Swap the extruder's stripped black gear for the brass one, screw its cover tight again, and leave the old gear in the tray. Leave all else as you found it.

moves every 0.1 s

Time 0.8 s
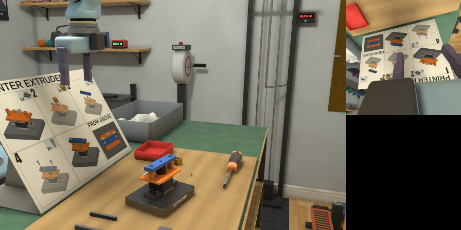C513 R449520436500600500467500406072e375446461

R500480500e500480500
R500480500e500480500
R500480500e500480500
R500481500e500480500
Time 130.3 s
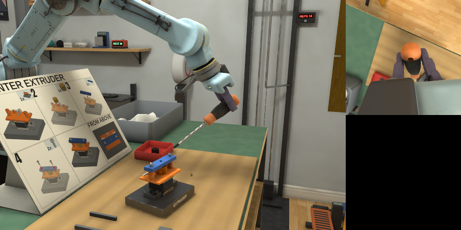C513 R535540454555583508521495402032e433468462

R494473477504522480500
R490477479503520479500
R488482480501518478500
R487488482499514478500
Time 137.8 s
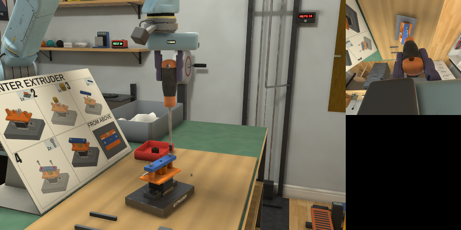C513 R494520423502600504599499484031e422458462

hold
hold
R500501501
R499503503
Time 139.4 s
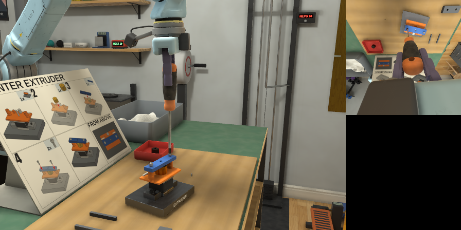C513 R499522427504600498476499403031e430456473

R506503497501554500500
R506503496501554500500
R505503494501555501500
R504504494501555501500
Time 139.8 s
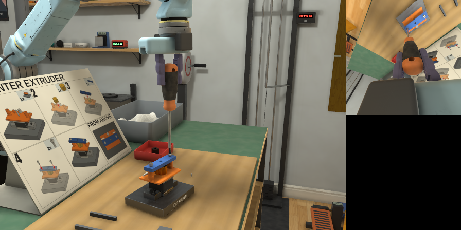C513 R501521425502600496418500443031e436460477

R502504493501557500500
R500504493501557500500
R499504493501559501500
R498504493501560501500
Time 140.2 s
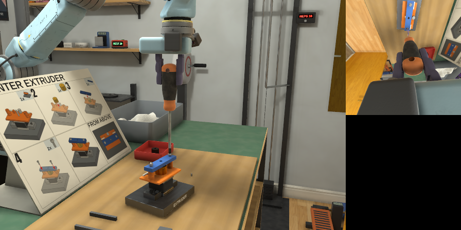C513 R501521421498600496407500536031e441465478

R496504495501559500500
R494504496501558500500
R494504497501558500500
R493504499502560500500
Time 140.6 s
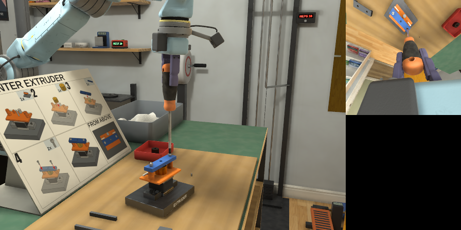C513 R498521419496600498469500595031e444468479

R493504501502559500500
R494503502501549500500
R497498502501528500500
R501495501501499500500
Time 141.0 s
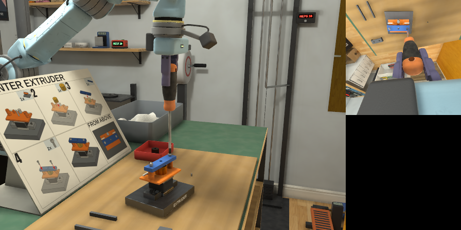C513 R496521419497600501536500593031e446469481

R505495500501470500500
R506498499500452500500
R507500500500444499500
R507499503500442499500
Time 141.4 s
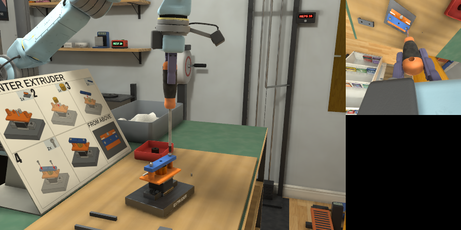C513 R498520419496600500474499596031e444468478

R507499504499442500500
R506499505499442500500
R505500506500443500500
R502499507500442500500
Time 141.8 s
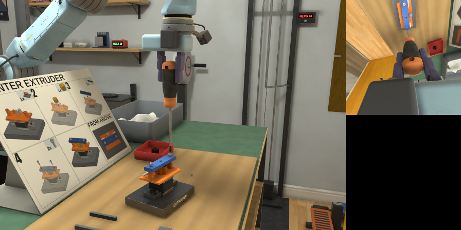C513 R501520422498600497408499540031e441465477

R501499508499444499500
R500500508499445499500
R498500507500445500500
R497500506500444500500
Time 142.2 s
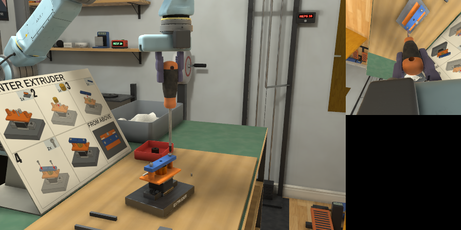C513 R501520425502600496410500457031e436460476

R495499505499445500500
R494499505499447500500
R493500504500448500500
R493499502500447500500
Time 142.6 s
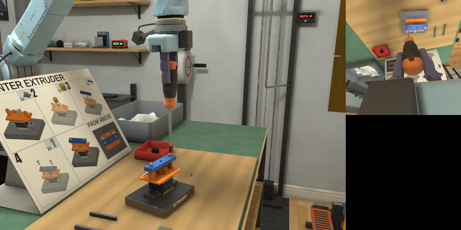C513 R499520427504600498472499404031e430456474

R493499500500448499500
R493500499500449499500
R493500497500449500500
R494499497499451500500
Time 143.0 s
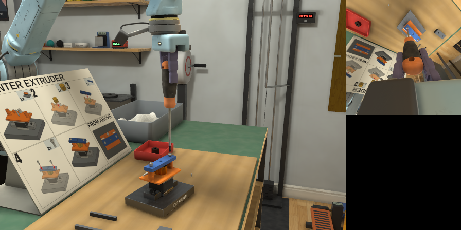C513 R496520427504600502549499413031e425455469

R495500496500452499500
R495500495500452499500
R496500493500452500500
R498499495500463500500
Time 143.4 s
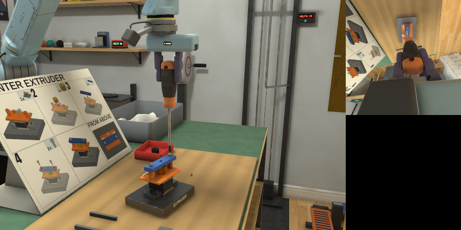C513 R494520424502600504595499468031e423457464

R499500498500482500500
hold
R500500500
hold
R501502500
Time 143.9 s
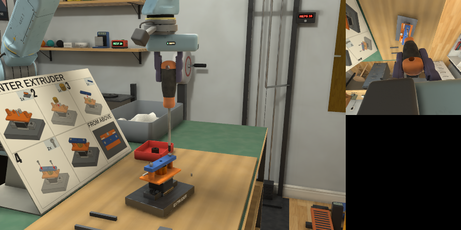C513 R493520424501600504599499484031e422458463

R501507500
R502508501500511500500
R502504504500530500500
R503503505500544500500
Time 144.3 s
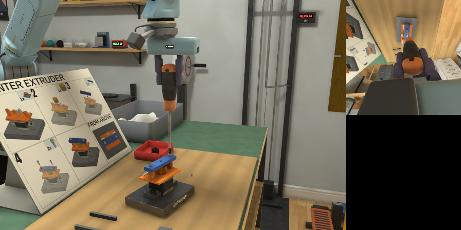C513 R494522425502600504593499464031e423457464

R504503505500549500500
R505503505500548500500
R506503504500549501500
R507503503500551501500
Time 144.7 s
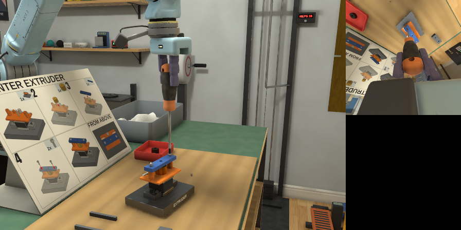C513 R495522426504600501552499415031e426455469

R508503502501552500500
R507503500501552500500
R508503499501553500500
R508503498501554501500
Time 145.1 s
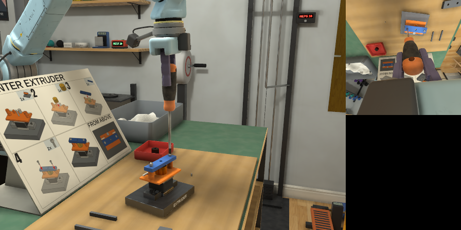C513 R499522427504600498466499406031e431457474

R507503497501554501500
R505503495501555500500
R504503494501556500500
R503504493501556500500
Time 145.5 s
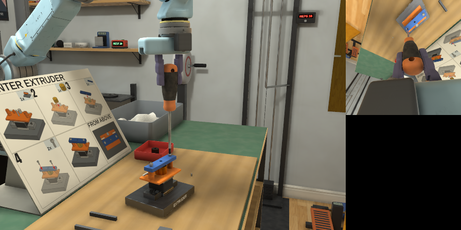C513 R501522424502600496408500461031e437461477

R502504493501557500500
R500504493501557500500
R499504493501558500500
R497504494501559500500
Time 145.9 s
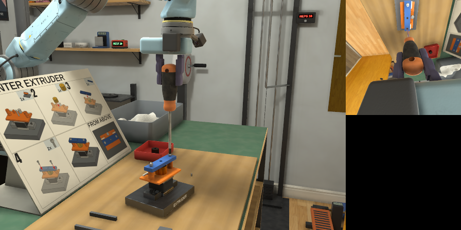C513 R501522421498600496407500536031e442466478

R495504495501558500500
R494504497501558500500
R494504498501559500500
R493504500501559500500
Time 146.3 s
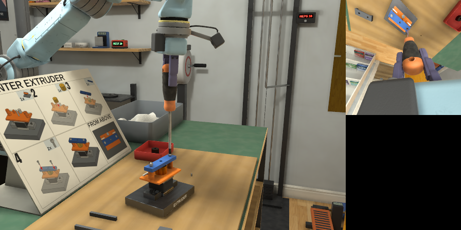C513 R498522419496600499480500598031e445469479

R493504501501558500500
R496501502501539500500
R499496501501514500500
R503495500501484500500
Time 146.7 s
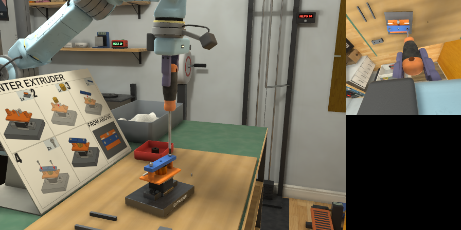C513 R496521419496600501536500593031e446469481

R505496500501459499500
R507499500500446499500
R508499501499442499500
R507499503499442500500
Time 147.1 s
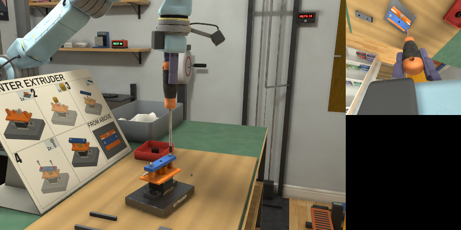C513 R499520420497600499463500593031e444468478

R506499504500443500500
R505500505500441500500
R504500507500442500500
R502499508500443500500
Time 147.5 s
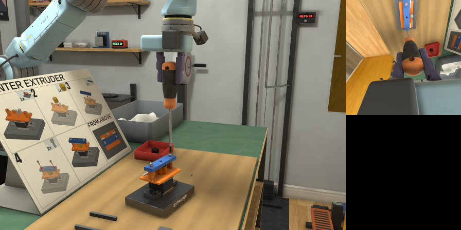C513 R501520422498600497405499530031e441465477

R501499508500443499500
R498500507499444499500
R496500507499446500500
R496499507500445500500
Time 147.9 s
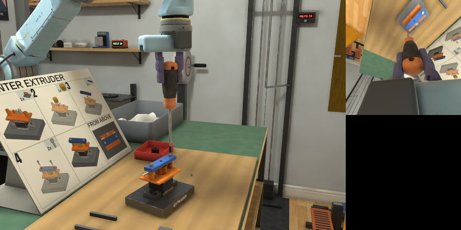C513 R501520425502600496415499447031e436460477

R495499505500446500500
R494499503499446499500
R493500503500447499500
R493500502500448500500
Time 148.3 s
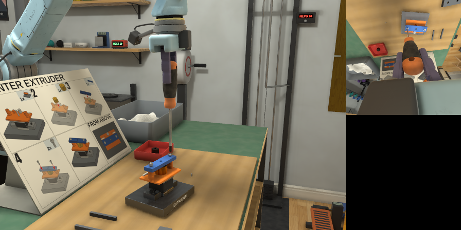C513 R498520427504600499482500402031e429456473

R493500499499449500500
R493499498499449500500
R493499497500450499500
R494500496500451499500
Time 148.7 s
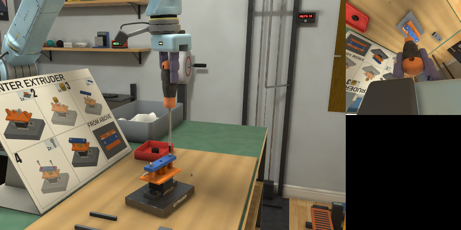C513 R495520426504600502557499418031e425455468

R495500495500452500500
R497500494500452500500
R497500494500454500500
R498500496500473500500
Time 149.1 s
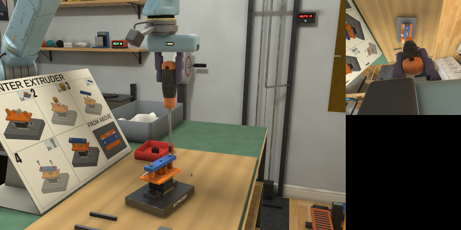C513 R494520424502600504597499476031e423458463

hold
R500500501500499500500
hold
R500500500
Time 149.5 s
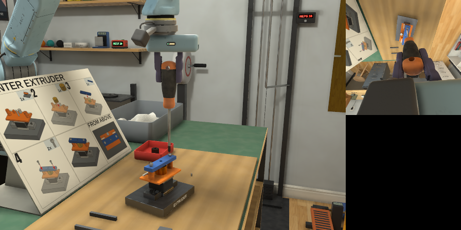C513 R493520424501600504599499484031e423458463

R501504500
R501508500500503500500
R502506502500520500500
R503503505500539500500
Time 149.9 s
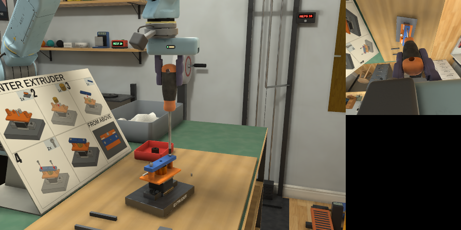C513 R494522424502600504596499471031e423458463

R504503506500548500500
R505503505500549500500e504496509
R505503504501548500500
R506503503501550500500
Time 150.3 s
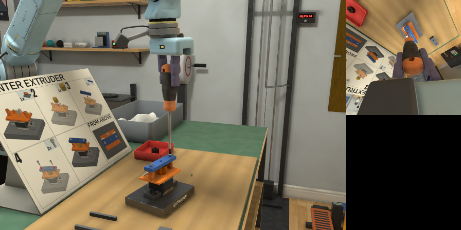C513 R495522426504600501552499414031e425456468

R507503503500551501500
R508503502500552501500
R508503500501553500500
R507503498501553500500
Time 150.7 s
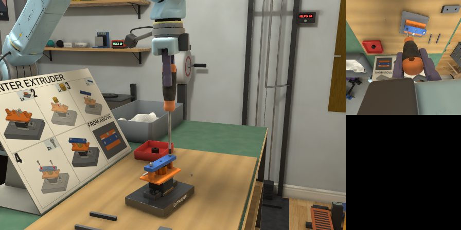C513 R498522427504600498475499403031e430456473

R507503497501553500500
R506503496501555500500
R505503495501556500500
R504503494501556500500
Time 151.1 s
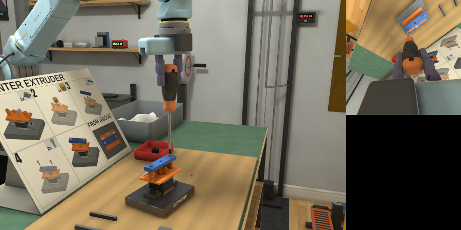C513 R501522425502600495412499452031e436460477

R503503493501556500500
R501504493501556500500
R499504493501558500500
R497504493501558500500
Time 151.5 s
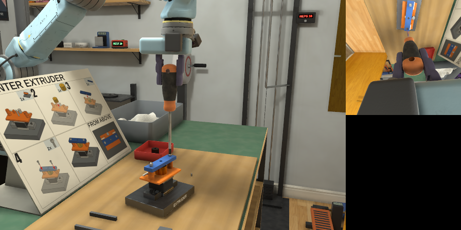C513 R501522422498600496406500535031e441465478

R496504494501560500500
R495504496501559500500
R494504497501559500500
R494504499501559500500
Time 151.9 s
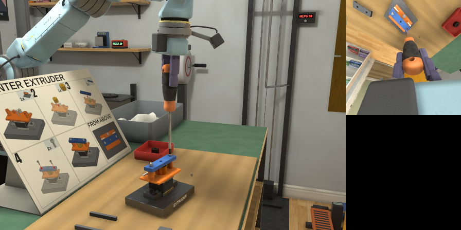C513 R498522419496600499470500595031e444468478

R493504501501559500500
R494502502501549500500
R497498502501527500500
R501495501501499500500
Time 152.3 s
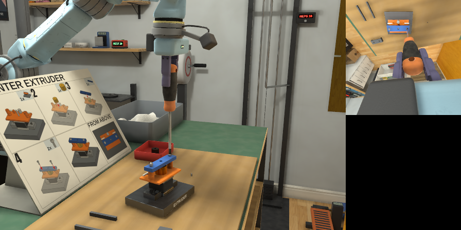C513 R496521419496600501536500593031e446469481

R505495500501469499500
R506498499500449499500
R507500500499444500500
R508499502499442500500
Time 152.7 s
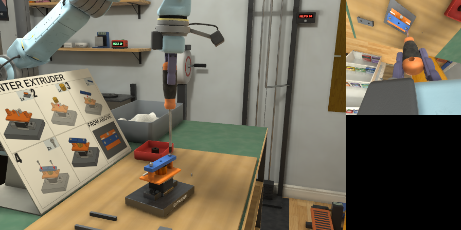C513 R498521419496600499472500596031e444468478

R507499504500441500500
R505499505500443500500
R504500507500441500500
R503500507500443500500
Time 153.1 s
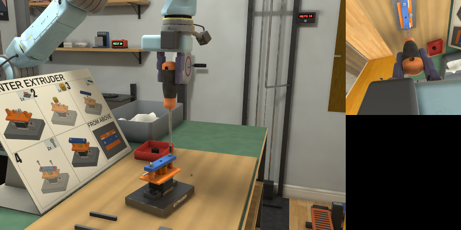C513 R501520421498600497412499548031e441465477

R501499507500443499500
R499499507500445499500
R497499507499445500500
R497500507499444500500
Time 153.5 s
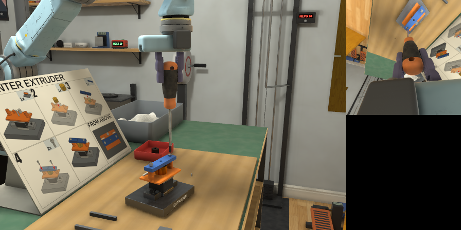C513 R501520425501600496411499454031e436460476

R496500506500446500500
R494499504500448499500
R493499503500447499500
R493499502499446500500
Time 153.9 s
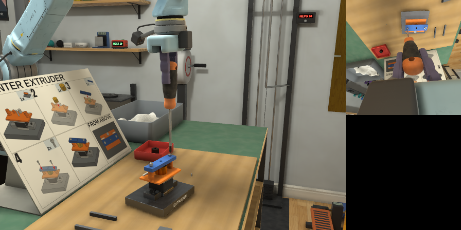C513 R499520427504600499474500403031e430456473

R493499500499448500500
R493500499500449500500
R493500497500451499500
R494500497500451499500
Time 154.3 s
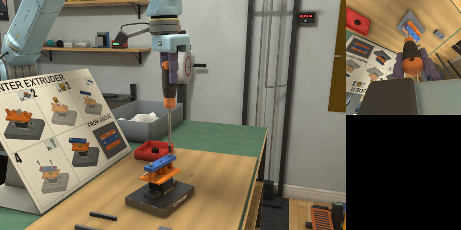C513 R496520426504600501550499414031e425455468

R495500496500452500500
R496500494500451500500
R497500494500451499500
R497499495500464499500
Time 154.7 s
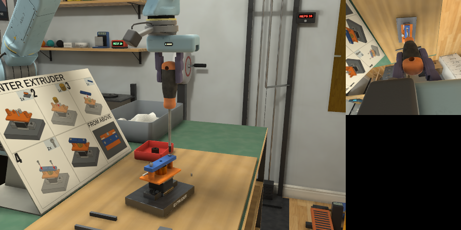C513 R494520425502600504592499462031e423457463

R499499498500484500500
hold
hold
R499501500
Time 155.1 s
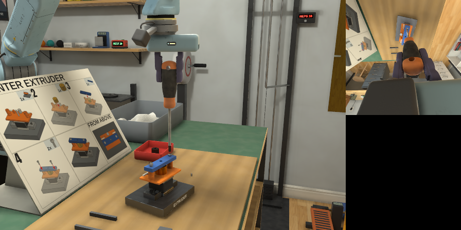C513 R494520424502600504599499484031e422458462

R500505500
R501508500500503500500
R503506502500521500500
R503503505500539500500
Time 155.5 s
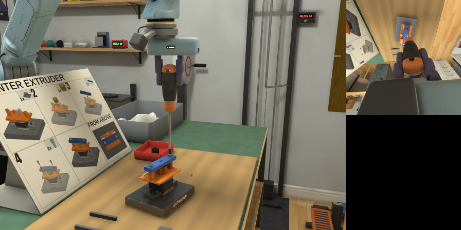C513 R494522424502600504596499471031e423458463

R504503506500547500500
R504503505500549500500
R505503504501549501500
R506503503501550501500
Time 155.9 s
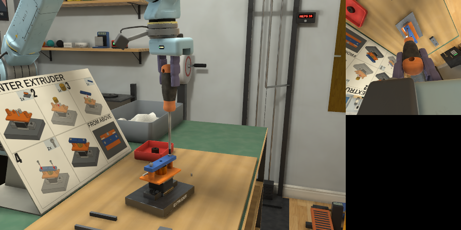C513 R495522426505600501552499415031e425456468

R507503503500551501500
R507503502500553501500
R507503500501554500500
R507503498501554500500
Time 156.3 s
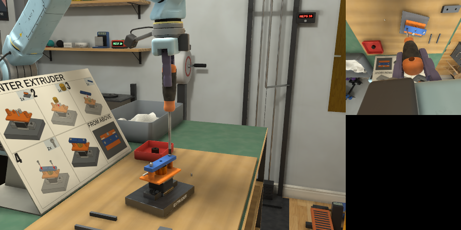C513 R498522427504600498485499401031e430456474

R507504497501553501500
R507504496501554501500
R505504495501555500500
R503504494501557500500
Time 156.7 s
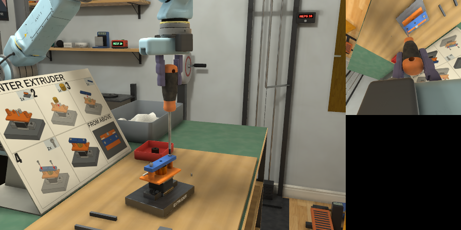C513 R501522425502600495418499443031e436460477

R502504493501558500500
R501504493501559500500
R499504493501558500500
R497504493501559500500
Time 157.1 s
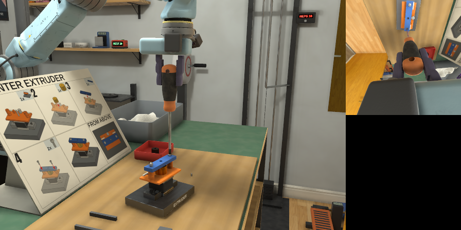C513 R501522421498600496407500537031e442465478

R496504494501560500500
R495504496501558500500
R494504497501559500500
R493505499501560500500
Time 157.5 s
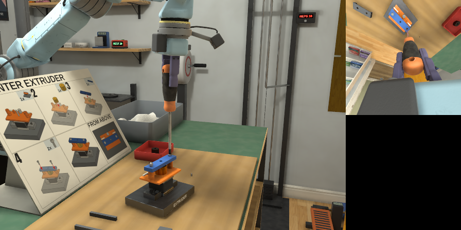C513 R498522419496600499472500596031e445469479

R493505501501559500500
R495503502501548500500
R498498501501525500500
R501495501500496500500
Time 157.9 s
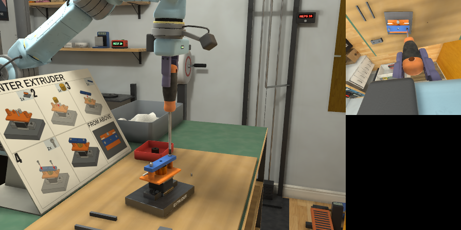C513 R496522419496600502536500593031e446469481

R505495500500466499500
R506498499500448499500
R507500500500444500500
R507499502500443500500
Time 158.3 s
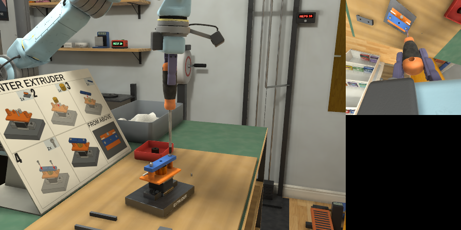C513 R498521419496600499469499595031e444468478

R507499504500442500500
R506500505499443499500
R504500507499441499500
R502499508500443500500
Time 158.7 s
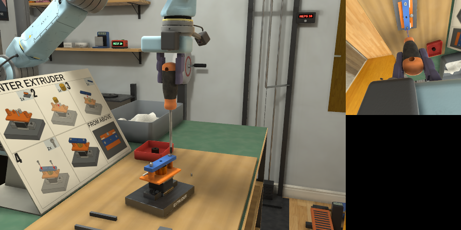C513 R501521422499600496406500535031e441465478

R501499507500444500500
R500499507499444500500
R497499507499445500500
R496500507500444500500
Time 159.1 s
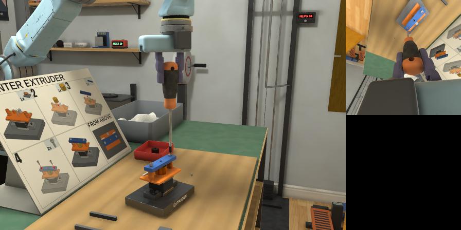C513 R501520425502600496412499452031e436460477

R495500506500446500500
R494499504500446499500
R493499503500447499500
R493500501499448499500
